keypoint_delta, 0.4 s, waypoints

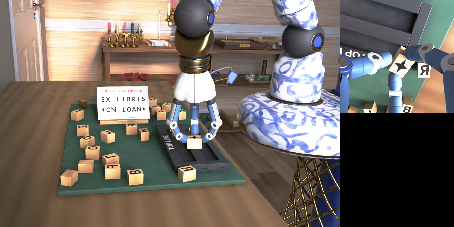R 66 291 733, 8 99 13, -6 14 -99, 24, tips 0 -16 143, 20 7 145, -21 8 145. Base. Camera 377, 1 32 95, 100 -5 0

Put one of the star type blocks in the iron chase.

R539510520498503486514497514t500500500i491499497m510498496 B500500500
